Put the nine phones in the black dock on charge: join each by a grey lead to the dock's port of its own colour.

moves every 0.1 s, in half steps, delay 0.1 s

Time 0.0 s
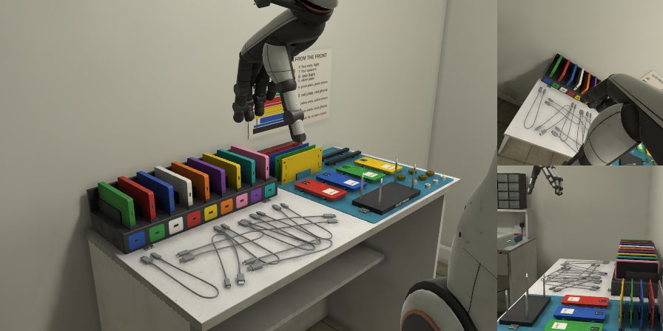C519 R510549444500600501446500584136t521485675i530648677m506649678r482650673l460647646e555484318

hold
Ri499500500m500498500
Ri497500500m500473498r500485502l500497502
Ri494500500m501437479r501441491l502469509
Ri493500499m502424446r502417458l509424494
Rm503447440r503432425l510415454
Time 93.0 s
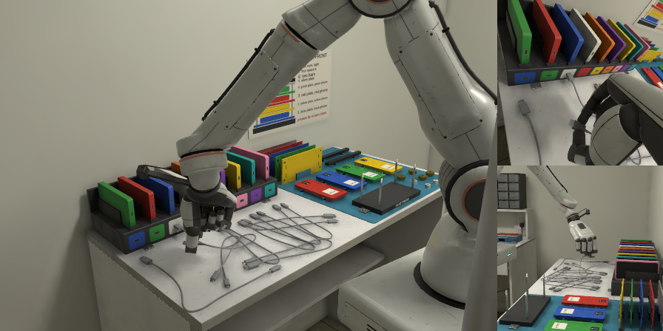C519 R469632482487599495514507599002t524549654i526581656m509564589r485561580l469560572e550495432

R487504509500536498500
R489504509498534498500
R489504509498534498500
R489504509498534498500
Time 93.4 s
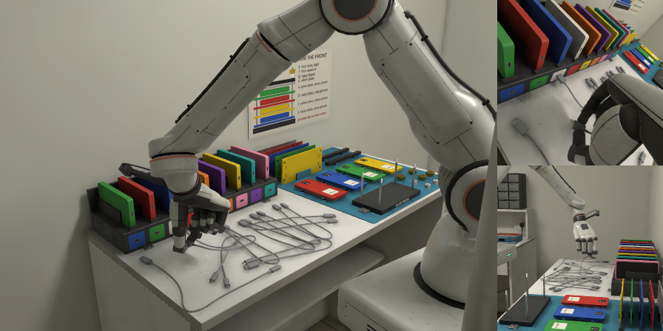C519 R466633484488599498541507591002t524549654i526581656m509564589r485561580l469560572e541501433

R492506505498534498500
R494506505498536498500
R494506504496534498500
R496504504496528498500
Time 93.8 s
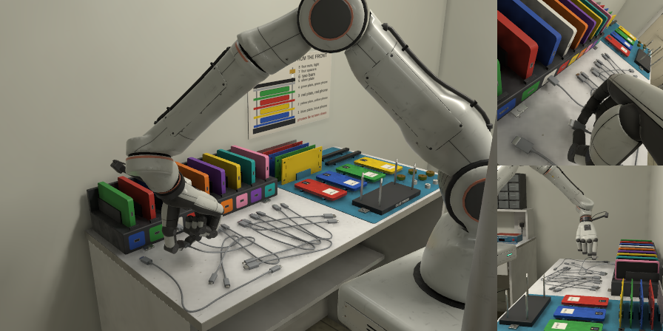C519 R463634486489599500564507577002t524549654i526581656m509564589r485561580l469560572e534508435

R500504502496520498500
R502500502498510500500
hold
R502496500500500500500
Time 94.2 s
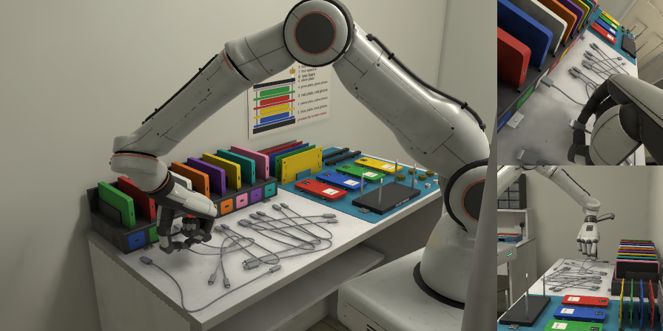C519 R463636486491600500575507565002t524549654i526581656m509564589r485561580l469560572e530512438

R502498498
hold
hold
hold
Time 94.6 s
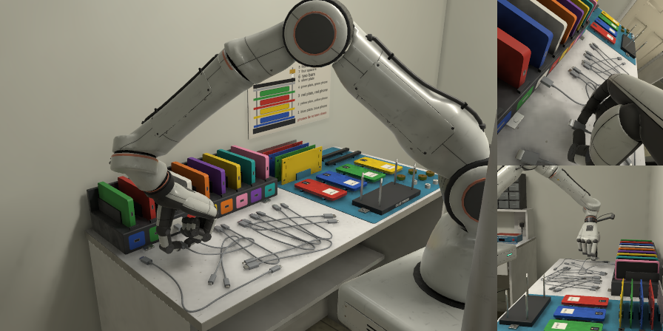C519 R463635486491600499575507565002t524549654i526581656m509564589r485561580l469560572e530512438

R489498515504502498500
R474500530506502498500
R465504539508502497500
R465506541512504497500
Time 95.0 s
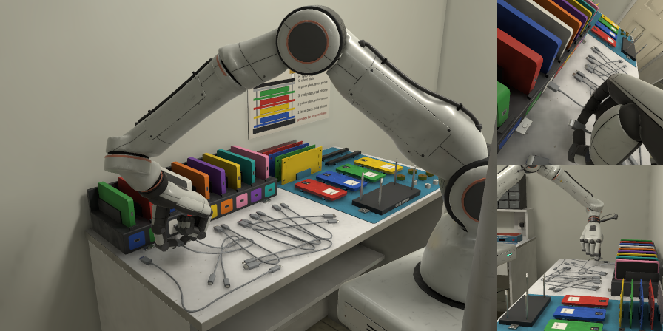C519 R459636491492600502576505565002t524549654i526581656m509564589r485561580l469560572e527515439

R467508535512504497500
R471510532510504497500
R482506523506502498500
R491504513
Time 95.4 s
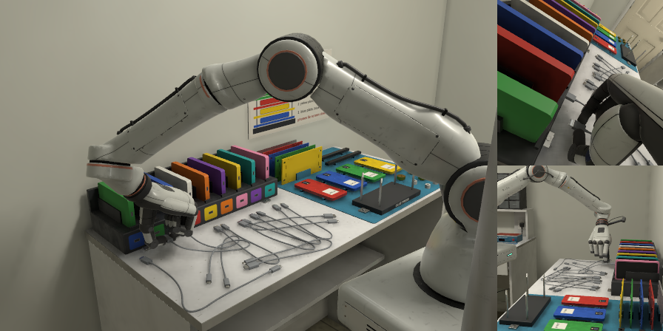C519 R452638499496599510578497562002t524549654i526581656m509564589r485561580l469560572e520526441

hold
R500498500
R502498500
R502498500
hold
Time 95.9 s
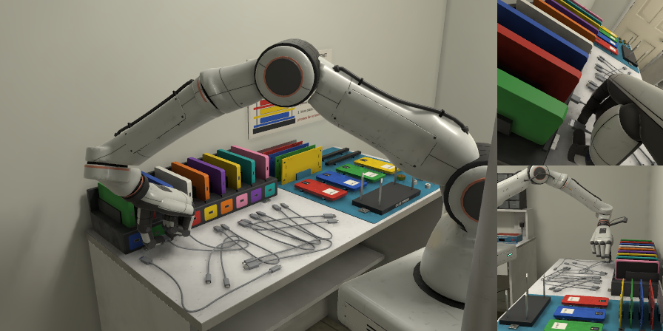C519 R451638500495599511578497563002t524549654i526581656m509564589r485561580l469560572e519529442

R498496504
R493496509
R491498513500500502500
R491498513
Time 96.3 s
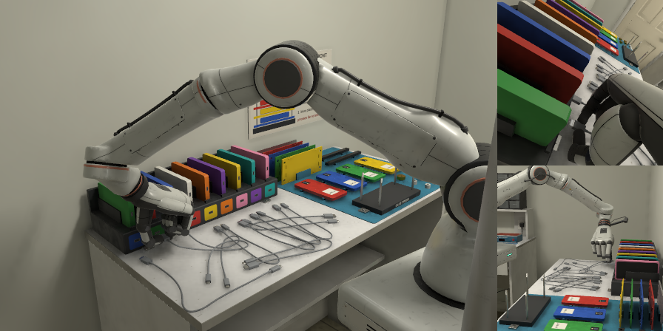C519 R450638501495599511578497563002t524549654i526581656m509564589r485561580l469560572e519530442

R493496509
R496496506
R498498506
R498498506
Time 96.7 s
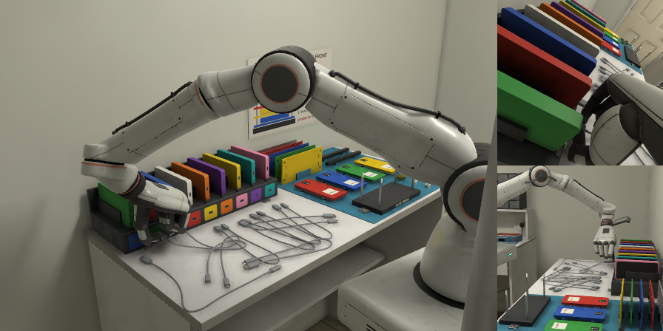C519 R448638503495599510578498563002t524549654i526581656m509564589r485561580l469560572e518532444

hold
Rt503511496
hold
hold
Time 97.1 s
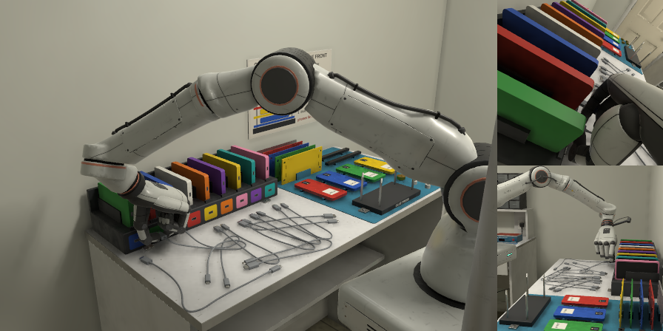C519 R447638504495599511578498563002t523550654i526581657m509564589r485561580l469560572e518532444

R502496498
R506496495
R504494494
R500492494
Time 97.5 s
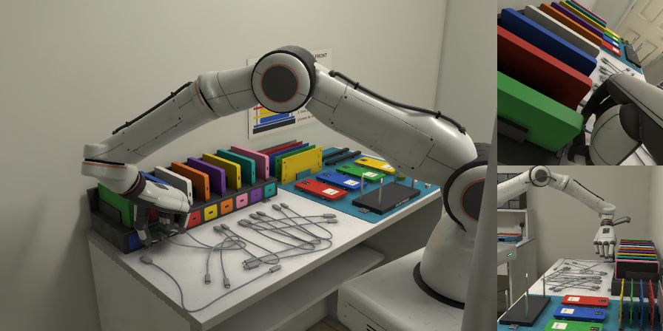C519 R448638503494599511578498563002t524550654i526581657m509564589r485561580l469560572e518531444

R498492498
R498496504
R498498506
R498498506
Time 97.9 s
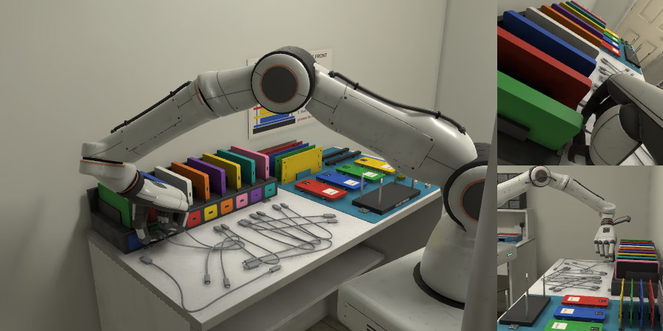C519 R447637503495599511578498563002t524550654i526581657m509564589r485561580l469560572e518532443

hold
hold
R502496502
R504498500
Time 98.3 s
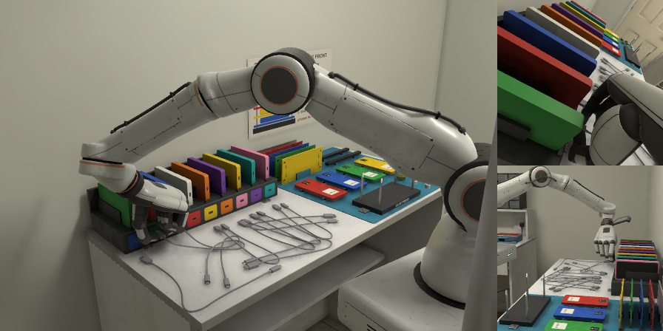C519 R447637503495599511578497562002t523550654i526581657m509564589r485561580l469560572e518532443

R506502500500500498500
R508506505
R504504506
R500500506
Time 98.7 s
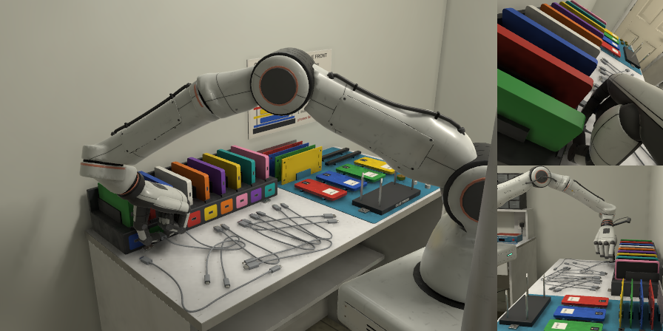C519 R448638504495599511578497563002t524549654i526581657m509564589r485561580l469560572e518532444

R497498508
R495498508
hold
Rt504510496i502487493
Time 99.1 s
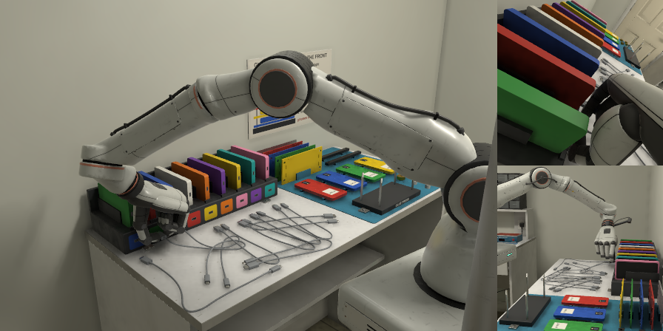C519 R447638504496599511578497562002t523550654i526581657m509564589r485561580l469560572e517534444

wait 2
R502498502
R506498498
R513498489
R522498480
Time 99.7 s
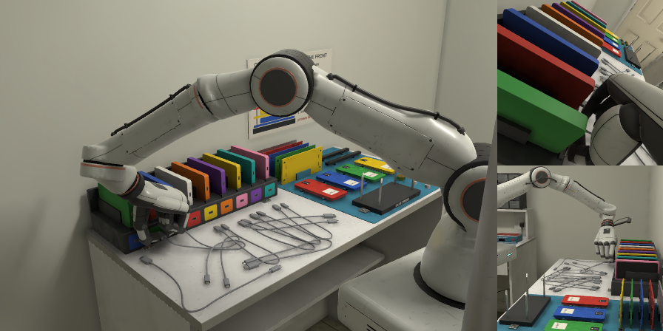C519 R448638504495599511578497563002t524549654i526580657m509564589r485561580l469560572e517533444

R517496483
R509496493
hold
hold
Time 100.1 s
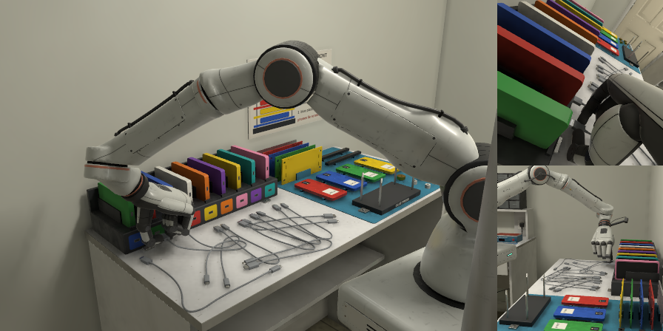C519 R450638501495599511578497563002t525549654i526580657m509564589r485561580l469560572e519529443

hold
hold
R502498498
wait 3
R496496506500494500500
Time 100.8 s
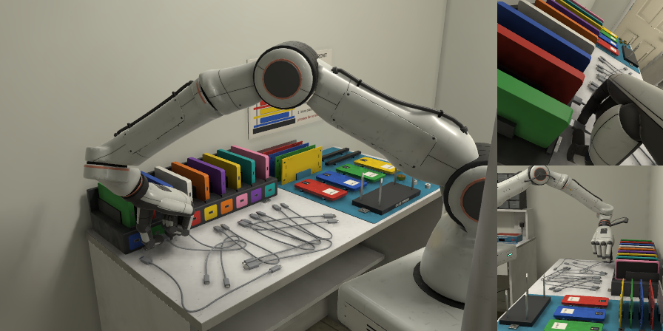C519 R450638501495599511578497563002t525549654i526580657m509564589r485561580l469560572e519530443

R489494511500490500500
R491494509500492500500
R496496506
R496498506
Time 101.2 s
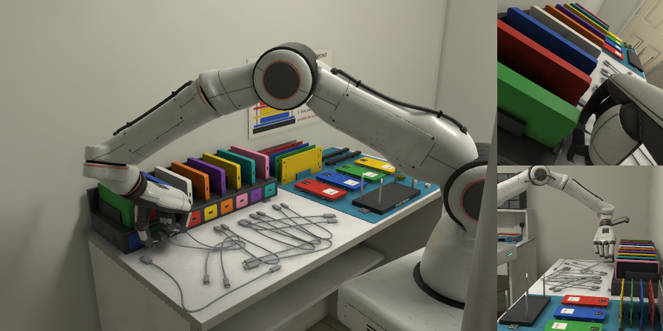C519 R448638503495599510575496567002t525549654i526580657m509564589r485561580l469560572e519530443

R498498506
hold
hold
hold
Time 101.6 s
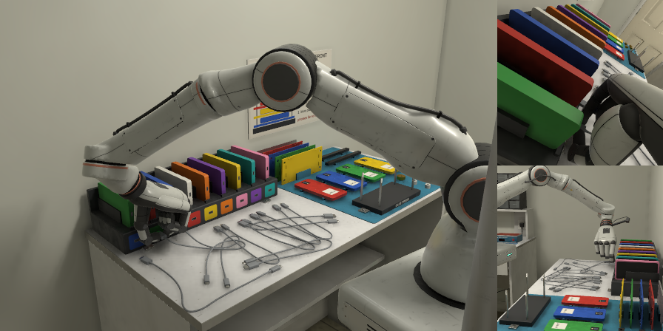C519 R448638504495599511575497566002t524549654i526580657m509564589r485561580l469560572e518531443

R502498498
R504496494
R504496494500502500500
R502496496
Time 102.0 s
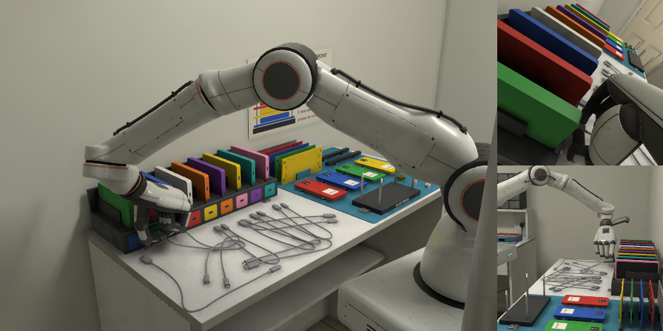C519 R448638503495599511575497567002t525549654i526580657m509564589r485561580l469560572e518530443

R498496500
R498496504
R498496506500500498500
R497496508
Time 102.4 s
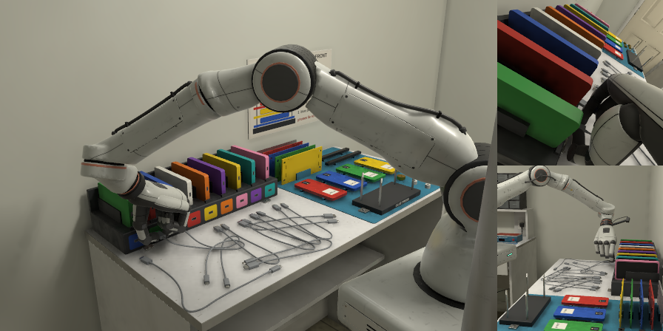C519 R447637503495599511575496566002t525549654i526580657m509564589r485561580l469560572e518531443

hold
R498498506
hold
hold
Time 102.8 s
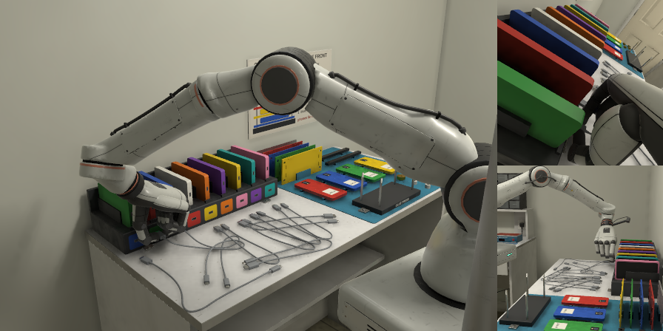C519 R447638503496599511575496566002t524549654i526580657m509564589r485561580l469560572e518532443

R504496498
R509496493
R508496495500500500500
R506498496
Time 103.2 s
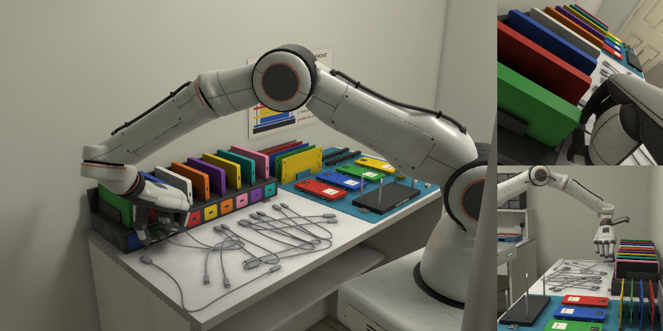C519 R448637503496599511575496566002t525549654i526580657m509564589r485561580l469560572e518531443

hold
hold
R506502500
R506504502
R504502504500500502500
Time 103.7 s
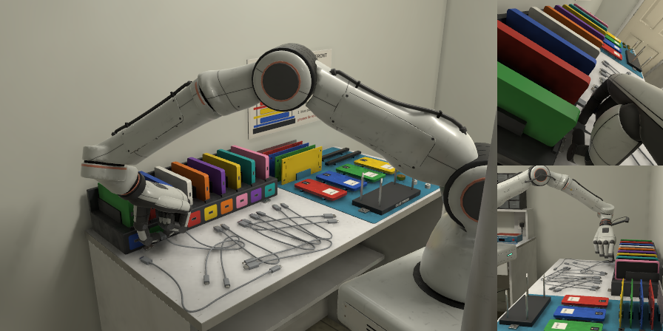C519 R448638503496599511575496566002t525549654i526580657m509564589r485561580l469560572e518530443

R500498506
R498498506
R498498504
R500498502
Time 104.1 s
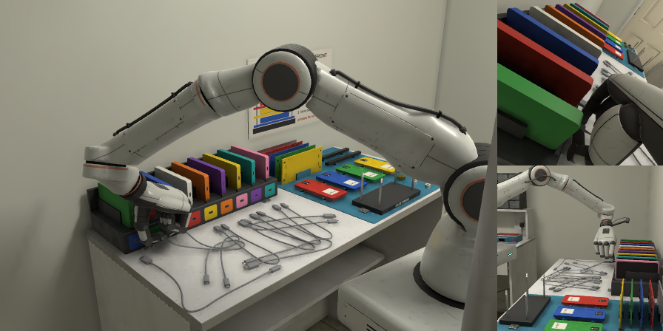C519 R448638504495599511575496566002t525549654i526580657m509564589r485561580l469560572e518531443

hold
hold
R498498506
R495496510
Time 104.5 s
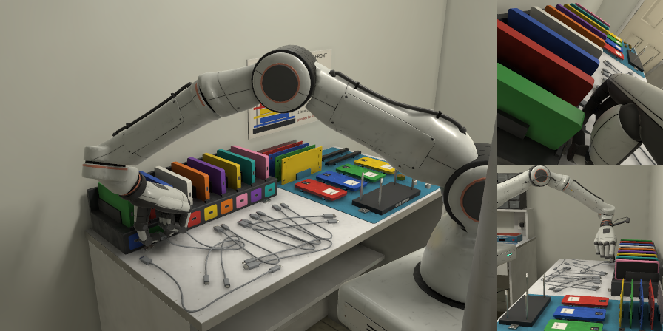C519 R448638504495599511575496566002t525549654i526580657m509564589r485561580l469560572e518531443

R495498508
hold
hold
Rt503513496i503485491
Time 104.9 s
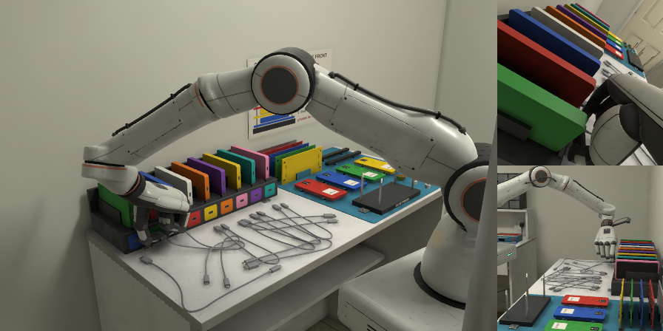C519 R447638504495599511576496565002t524549654i526580657m509564589r485561580l469560572e518532444

R493496507t504522491i505477485m500499501r500500501l501499501
R491496509t505527487i506473481m500500501
R491496511500500500500t506527487i506472481r500500499
R489496511m500500499l500500499
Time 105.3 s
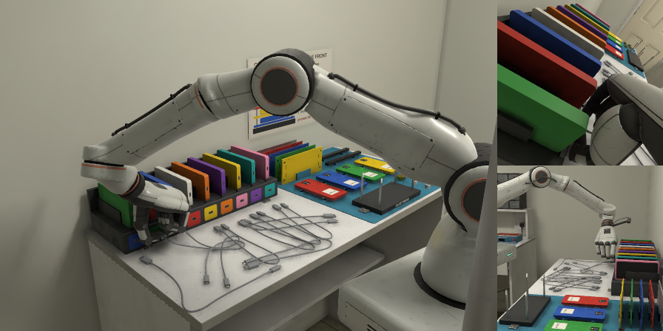C519 R447638505495599511576496565000t523551654i526580656m509564590r486561581l469559573e517533444

R487498513500500500500t506527485i506473482m500500499
R487498515r500501499
R487498515
R485498515
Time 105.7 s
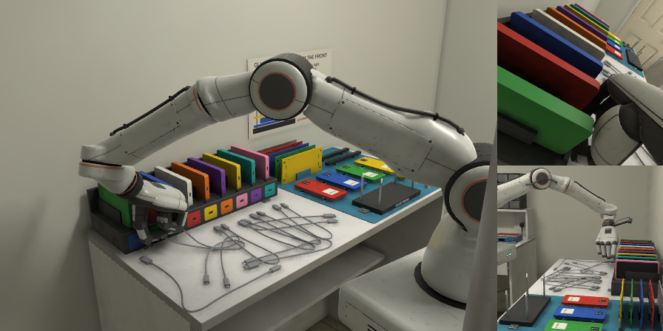C519 R446638506496599511577496564000t519552653i526581656m509564589r486561579l469559572e517535444

R489498511498498500500
hold
R491498509
hold
Rt507520491i505478488
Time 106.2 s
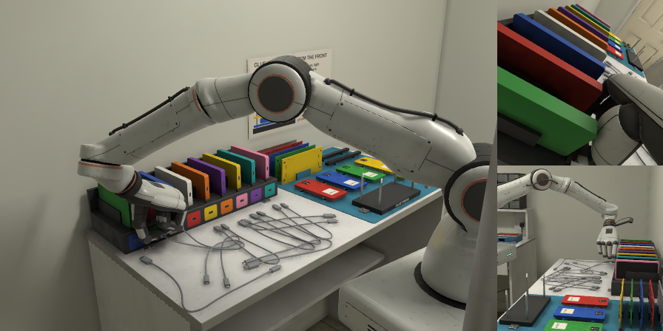C519 R445638506496599511577496564000t519552653i526581656m509564589r486561579l469559572e516536445

R498498502t502507497i501492496
R504498496t500499500i500499500
R504500494i500501500
Rt500499499i500501499
